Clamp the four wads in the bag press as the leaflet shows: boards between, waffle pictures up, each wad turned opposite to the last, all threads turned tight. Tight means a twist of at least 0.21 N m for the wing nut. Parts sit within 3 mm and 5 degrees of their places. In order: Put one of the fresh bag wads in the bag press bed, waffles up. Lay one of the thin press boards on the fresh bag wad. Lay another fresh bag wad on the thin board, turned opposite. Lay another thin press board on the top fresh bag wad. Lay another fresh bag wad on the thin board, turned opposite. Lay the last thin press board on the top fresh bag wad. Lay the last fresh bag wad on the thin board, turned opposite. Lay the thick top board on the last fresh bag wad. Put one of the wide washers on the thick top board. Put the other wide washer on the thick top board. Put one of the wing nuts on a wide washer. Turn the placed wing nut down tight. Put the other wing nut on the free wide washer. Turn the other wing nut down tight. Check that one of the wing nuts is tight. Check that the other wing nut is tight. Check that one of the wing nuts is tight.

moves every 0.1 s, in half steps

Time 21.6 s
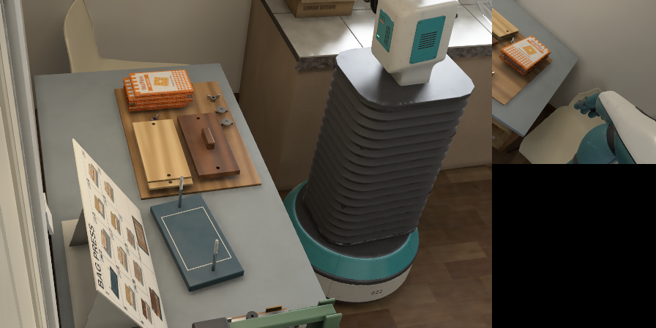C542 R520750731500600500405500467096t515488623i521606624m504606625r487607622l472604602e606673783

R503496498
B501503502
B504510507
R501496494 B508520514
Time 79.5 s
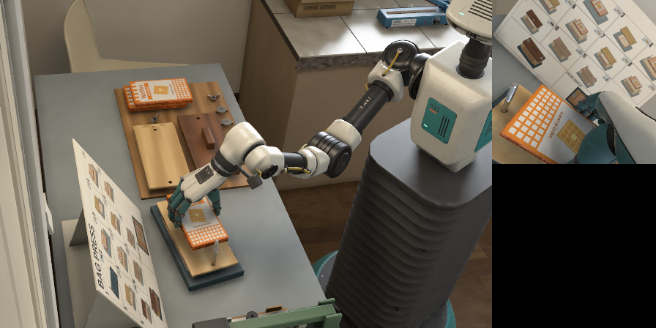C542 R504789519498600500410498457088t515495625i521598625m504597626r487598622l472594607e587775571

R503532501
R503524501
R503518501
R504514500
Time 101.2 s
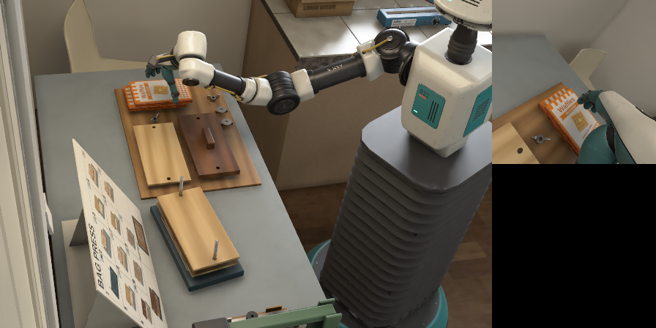C542 R473780634499600501443499582096t515478617i521616618m504616620r487617615l473611598e557770629

R477522596501538502500
R480522585501534502500
R484522569501528502500
R489526551501522502500
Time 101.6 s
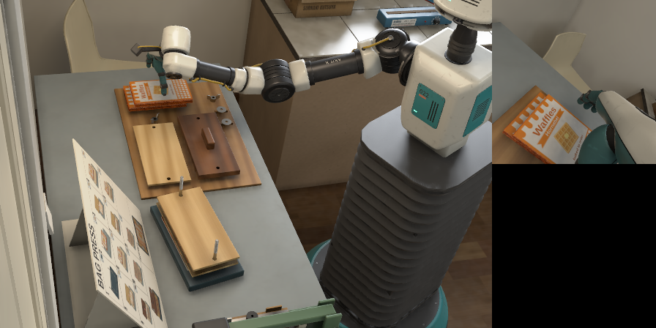C542 R468785652499600501465498594096t515478617i521616618m504616620r487617615l473611598e554764635

R495528534501514502500
R499518517
R503504505503502501500
hold
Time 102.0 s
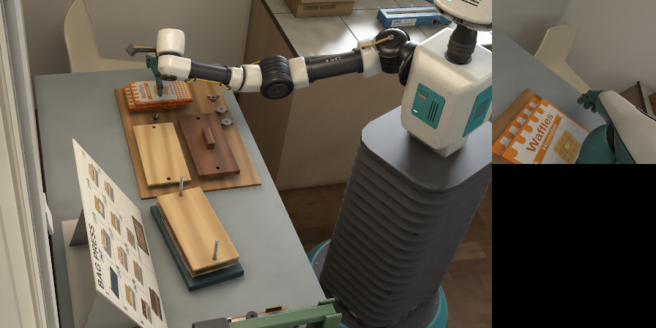C542 R467790656499600502471498596096t515478617i521616618m504616620r487617615l473611598e553763635

hold
hold
R520498502
R533504503500502500500
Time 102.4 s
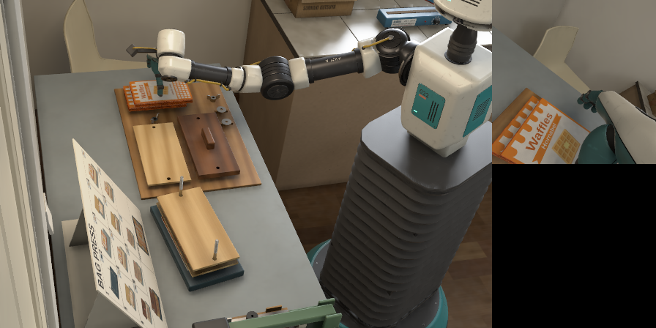C542 R468790656499600503471497596096t515478617i521616618m504616620r487617615l473611598e554765636

R530518503
R517530501
R507532500
R503528501
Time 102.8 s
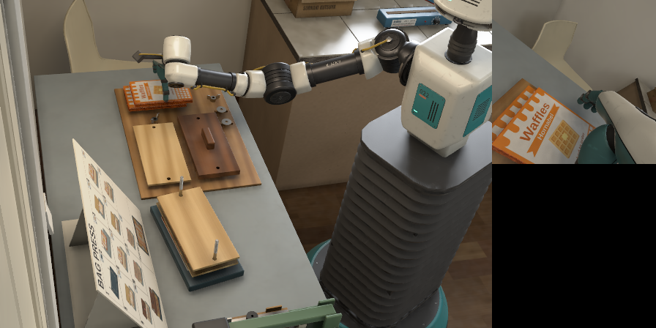C542 R471795657499600503472497596096t515478617i521616618m504616620r487617615l473611598e556771640

R503520501
R504514500
R504510500501500502500
R504508500
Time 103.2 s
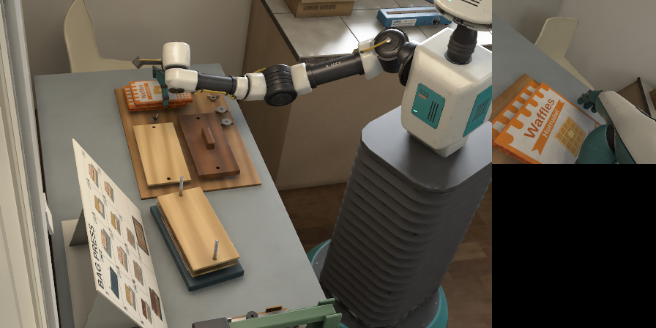C542 R471800657499600503472497596096t515478617i521616618m504616620r487617615l473611598e557773640

hold
R503498501
hold
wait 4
R504494500
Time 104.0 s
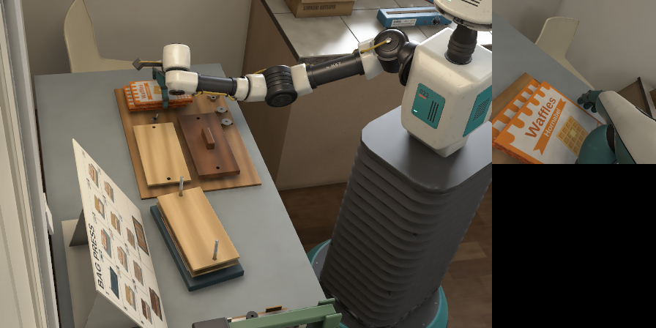C542 R471801657499600503472497596096t515478617i521616618m504616620r487617615l473611598e557773640

hold
hold
hold
Rt500505503i500495503m500495503r500496503l499490506
hold
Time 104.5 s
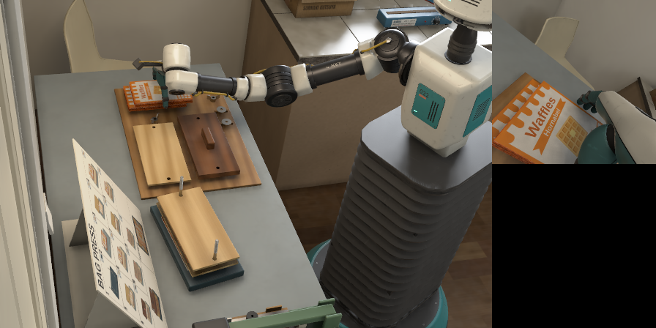C542 R471800657499600503472497596096t515480619i521613620m504614621r487615617l473603603e558773640

Ri500494503m500495503r500495503
Rt500505503i500495503m500495503r500494503l500495503
Ri500496503m500495503r500495503l500494503
Ri500501500m500494502r500495502
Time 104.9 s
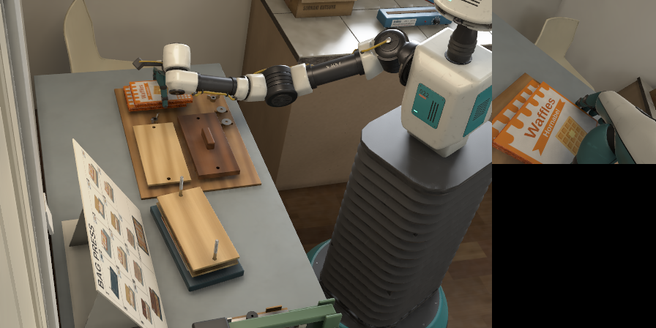C542 R471800657498600503472497596096t515483621i521610622m504608625r487609621l473594607e557773640

Rt500506502i500496501m500498500r500493501l499506497
Rt500514504i500493502m500498500r500495501
Rt500522505i500490503m500496500r500497501
R504498500t500524505i500490503m500496500r500497501
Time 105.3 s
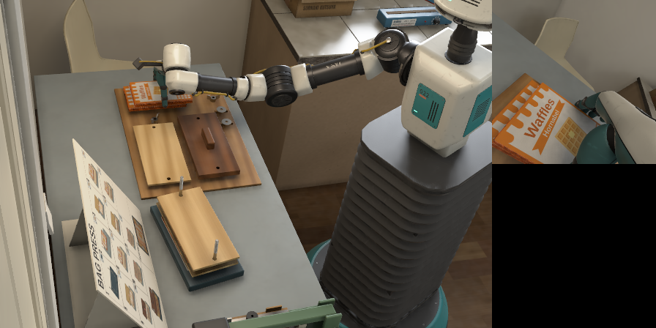C542 R471800657498600503472496596096t515486622i521607623m504606625r487606621l472601604e557773640

Rm500496501
Rt499520504m500496501
Rt499518504i500491503r500497501
hold
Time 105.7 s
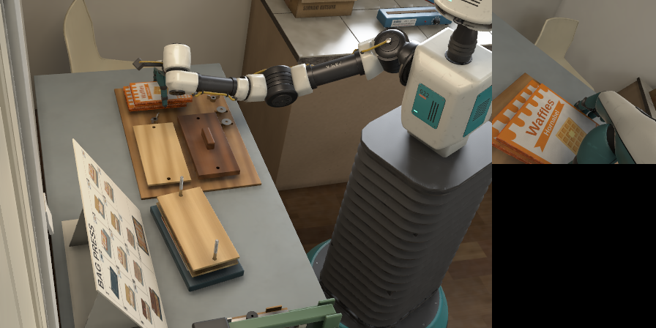C542 R471800657498600504472496596096t515490624i521605624m504604625r487604622l472601604e558774640

hold
R503492501
R503488501
R503480501t501519503i499488503m500492500r500498500l501497502
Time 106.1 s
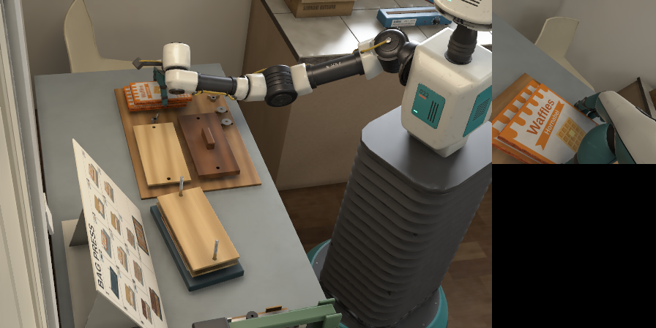C542 R471800657499600503472497596096t514493624i521605625m504603625r487604622l472601604e557773640

R503474501
R504468500
R504462500
R505452497
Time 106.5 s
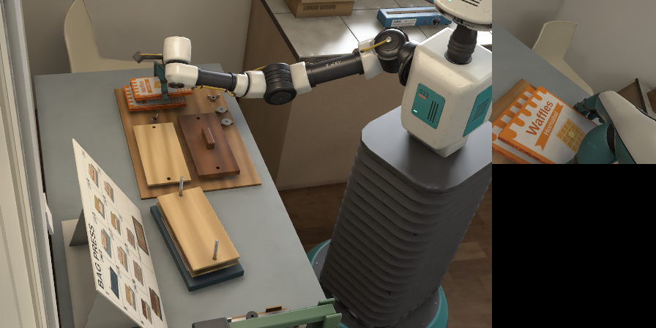C542 R471794657499600503472497596092t515493624i521601626m504600625r487602622l472598606e557771640

R506444491500496500500
R511440468500488500500
R518442442500478500500
R523452415499470498500
